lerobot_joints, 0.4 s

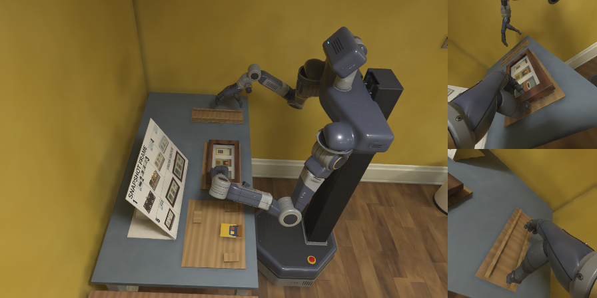R joints 90 42 -69 112 47 -82 0, 432 -379 886, 1 0 -100, 100 0 1, 96, tips 15 -18 120, 21 112 121, 4 112 122, -13 112 119, -29 110 98. L joints 31 30 -30 84 70 -100 -72, 453 106 839, -1 -28 -96, -1 96 -28, 7, tips 15 -31 124, 16 -63 126, 7 -45 63, -10 -43 56, -22 -42 51. Torso joints 536. Base. Camera 480 993 1951, -2 -70 -72, -100 -2 4
{"right_j1.pos": 90.2, "right_j2.pos": 42.5, "right_j3.pos": -68.6, "right_j4.pos": 111.7, "right_j5.pos": 46.7, "right_j6.pos": -82.2, "right_j7.pos": -0.3, "right_grip.pos": 100, "right_thumb_x.pos": 15.3, "right_thumb_y.pos": -18.3, "right_thumb_z.pos": 119.8, "right_index_x.pos": 20.9, "right_index_y.pos": 111.9, "right_index_z.pos": 120.6, "right_middle_x.pos": 4.1, "right_middle_y.pos": 112.4, "right_middle_z.pos": 122.1, "right_ring_x.pos": -12.8, "right_ring_y.pos": 112.5, "right_ring_z.pos": 118.7, "right_little_x.pos": -28.6, "right_little_y.pos": 109.9, "right_little_z.pos": 98.3, "left_j1.pos": 30.5, "left_j2.pos": 29.8, "left_j3.pos": -30.2, "left_j4.pos": 84.3, "left_j5.pos": 69.7, "left_j6.pos": -100.1, "left_j7.pos": -72.2, "left_grip.pos": 8, "left_thumb_x.pos": 15.2, "left_thumb_y.pos": -31.4, "left_thumb_z.pos": 123.6, "left_index_x.pos": 15.5, "left_index_y.pos": -62.8, "left_index_z.pos": 125.7, "left_middle_x.pos": 6.7, "left_middle_y.pos": -44.7, "left_middle_z.pos": 62.6, "left_ring_x.pos": -9.9, "left_ring_y.pos": -43.1, "left_ring_z.pos": 55.7, "left_little_x.pos": -21.8, "left_little_y.pos": -41.6, "left_little_z.pos": 50.6, "t1.pos": 536.0, "forward.pos": 0.0, "left.pos": 0.0, "turn_left.pos": 0.0}

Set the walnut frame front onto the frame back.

{"right_j1.pos": 90.2, "right_j2.pos": 42.5, "right_j3.pos": -68.6, "right_j4.pos": 111.6, "right_j5.pos": 46.7, "right_j6.pos": -82.2, "right_j7.pos": -0.3, "right_grip.pos": 100, "right_thumb_x.pos": 15.3, "right_thumb_y.pos": -18.6, "right_thumb_z.pos": 119.6, "right_index_x.pos": 20.9, "right_index_y.pos": 111.5, "right_index_z.pos": 120.4, "right_middle_x.pos": 4.1, "right_middle_y.pos": 112.0, "right_middle_z.pos": 121.9, "right_ring_x.pos": -12.8, "right_ring_y.pos": 112.4, "right_ring_z.pos": 118.7, "right_little_x.pos": -28.6, "right_little_y.pos": 109.8, "right_little_z.pos": 98.4, "left_j1.pos": 30.6, "left_j2.pos": 29.2, "left_j3.pos": -30.3, "left_j4.pos": 83.5, "left_j5.pos": 69.4, "left_j6.pos": -99.6, "left_j7.pos": -73.4, "left_grip.pos": 0, "left_thumb_x.pos": 17.8, "left_thumb_y.pos": -51.9, "left_thumb_z.pos": 115.5, "left_index_x.pos": 20.0, "left_index_y.pos": -38.8, "left_index_z.pos": 114.7, "left_middle_x.pos": 6.6, "left_middle_y.pos": -44.7, "left_middle_z.pos": 62.5, "left_ring_x.pos": -10.0, "left_ring_y.pos": -43.4, "left_ring_z.pos": 55.6, "left_little_x.pos": -21.0, "left_little_y.pos": -41.5, "left_little_z.pos": 51.3, "t1.pos": 536.1, "forward.pos": 0.0, "left.pos": 0.0, "turn_left.pos": 0.0}
